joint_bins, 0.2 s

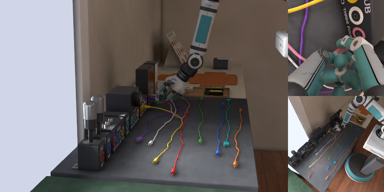R joints 3 59 108 -4 -25 74, 668 -20 44, 61 0 -79, 25 -95 19, 18, tips 0 16 127, 16 -7 147, 9 15 146, 15 -9 104, 22 9 81. Torso joints 813. Base. Camera 359 1984 519, 19 -96 -21, -98 -19 0

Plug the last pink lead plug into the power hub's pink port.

128 132 116 127 140 129 46 128 128 128 128 128 128 128 128 128 128 128 128 128 128 128 128 128 128 128
